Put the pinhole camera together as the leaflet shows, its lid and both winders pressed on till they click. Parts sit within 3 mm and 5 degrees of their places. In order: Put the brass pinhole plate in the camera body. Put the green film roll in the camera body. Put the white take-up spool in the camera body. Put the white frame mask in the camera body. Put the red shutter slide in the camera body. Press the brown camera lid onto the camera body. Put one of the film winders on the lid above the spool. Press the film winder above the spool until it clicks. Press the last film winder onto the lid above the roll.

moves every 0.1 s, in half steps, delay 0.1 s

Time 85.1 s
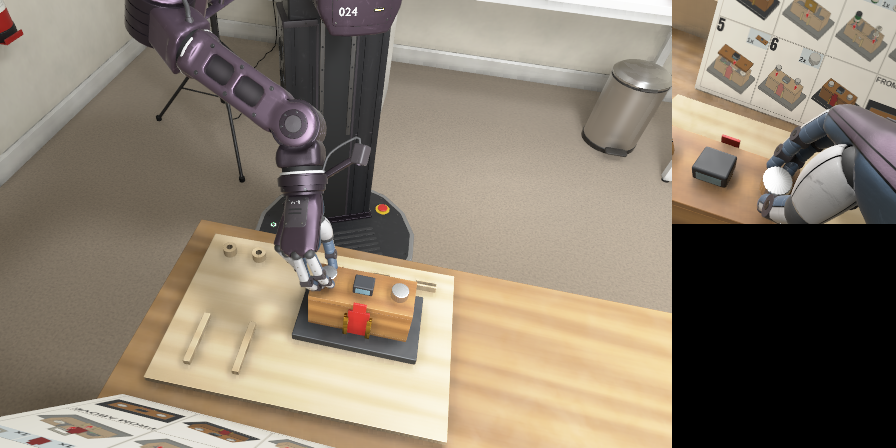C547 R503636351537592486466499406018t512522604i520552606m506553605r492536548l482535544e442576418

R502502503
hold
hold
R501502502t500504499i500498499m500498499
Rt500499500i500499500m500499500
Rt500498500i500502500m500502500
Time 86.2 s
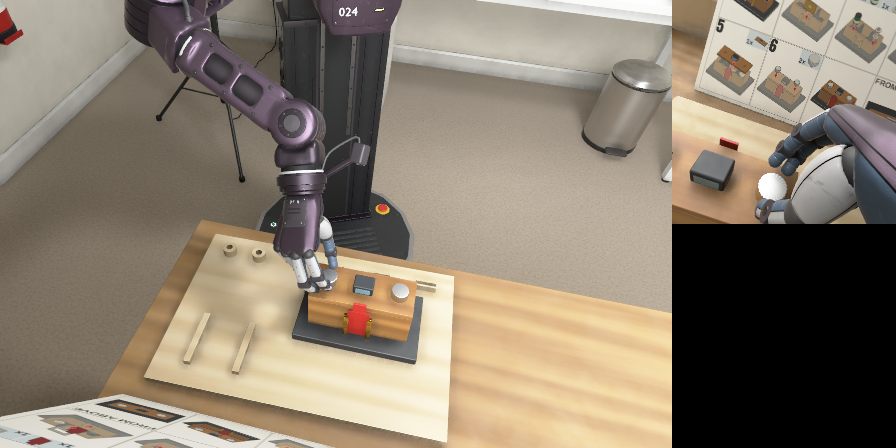C547 R502634350537592486466500406028t512517604i520557606m506558605r492536548l482535544e442575419

R493516483i500502500r500498503l501498504
R499522494r500499502l500499503
R500522500r500500502
Rt499503500l500500501
Rt498503500r500500502
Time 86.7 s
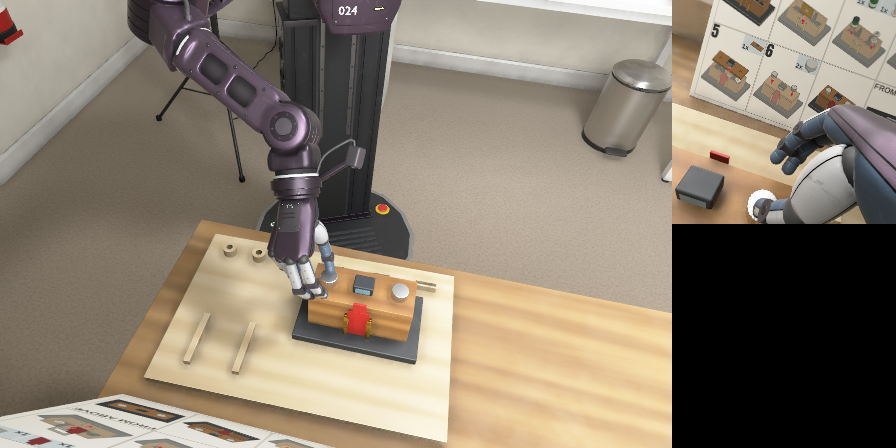C547 R501634348538592486467500406029t514518604i520560606m506559605r492534552l481534548e443576418

hold
Rt497504500r500500502l500500501
hold
R503510498t496494500i500509499m500509500
R503492496t496492500r500500501l501499501
R503466501t496487500i500511499m500511500
R505434513t497483500i500510500m500510500
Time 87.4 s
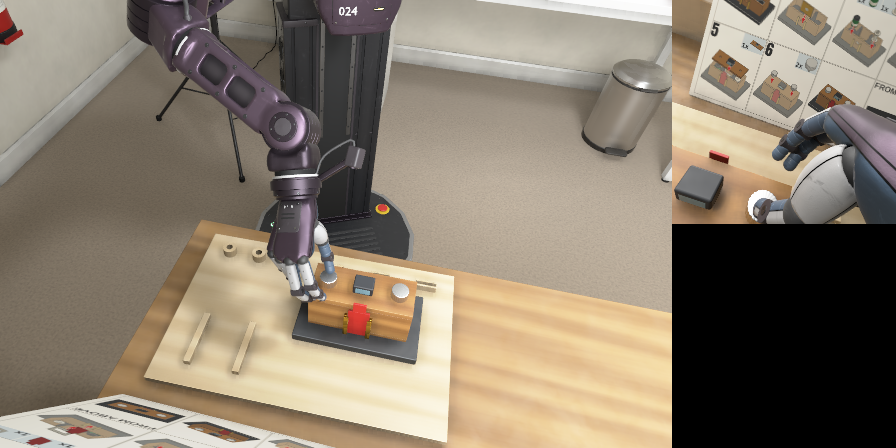C547 R501634347537592487467500406037t513516604i520566605m506565605r492534555l482533549e443575418

R508414535t501491500
R510410556e474448519
R511420565t502501500
R513428564
R511444553
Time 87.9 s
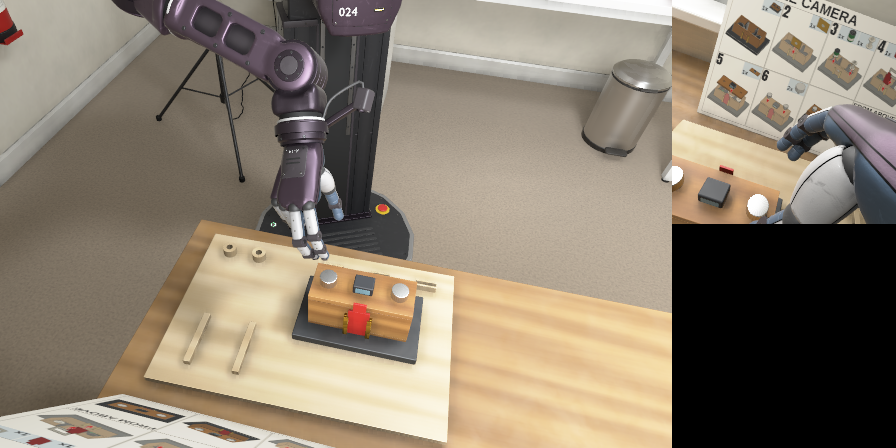C547 R503616356537592486466499406061t512502604i520576605m506575605r492534555l482533550e438565422

R509458541
R506474527
hold
hold
hold
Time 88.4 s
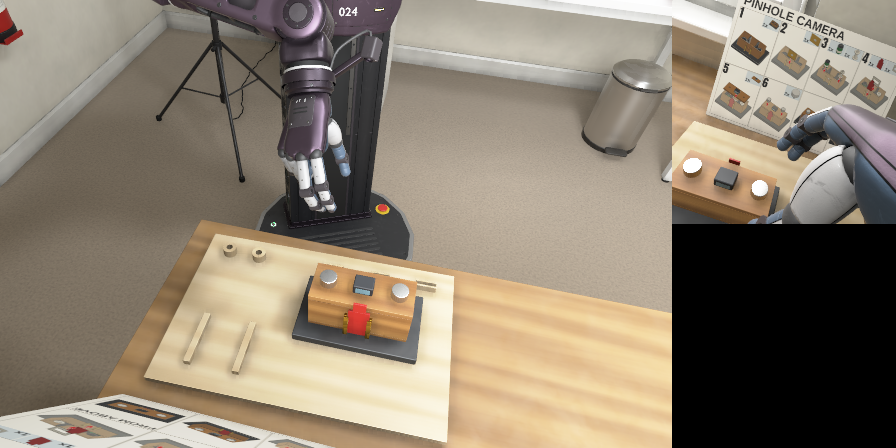C547 R504606364537592486466499406060t512503604i520576605m506575605r492534555l482533550e435561424

hold
hold
hold
hold
hold
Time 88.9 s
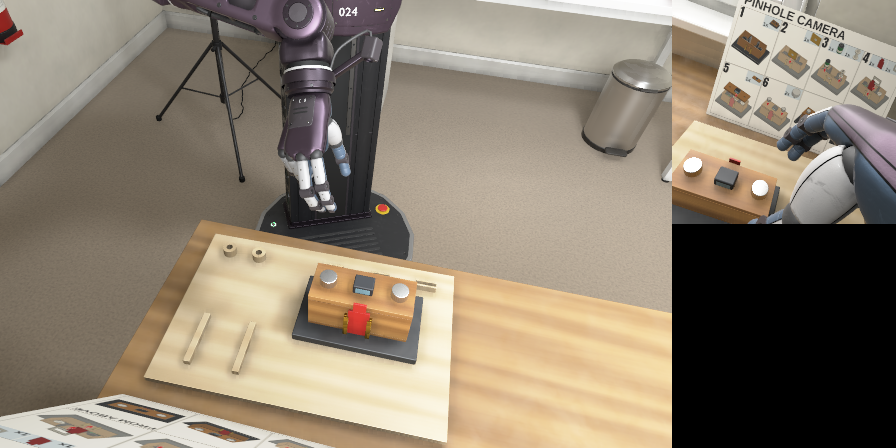C547 R504607364537592486466499406060t512503604i520576605m506575605r492534555l482533550e436561424

hold
hold
hold
hold
hold
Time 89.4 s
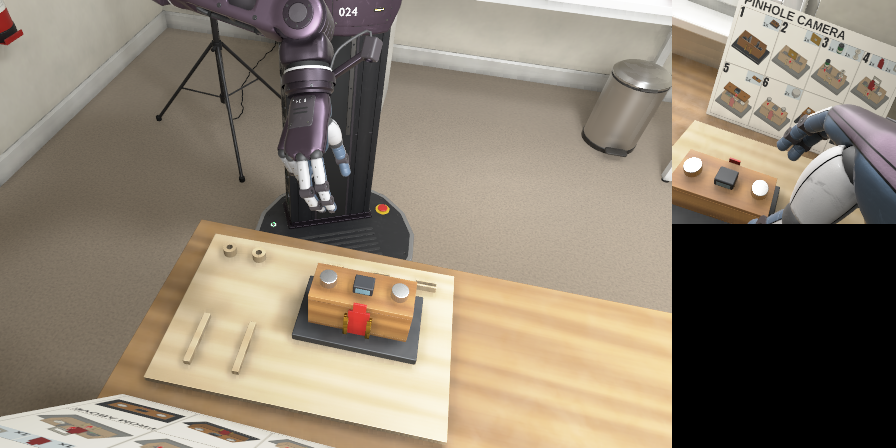C547 R504607364537592486466499406060t512503604i520576605m506575605r492534555l482533550e436561424

done
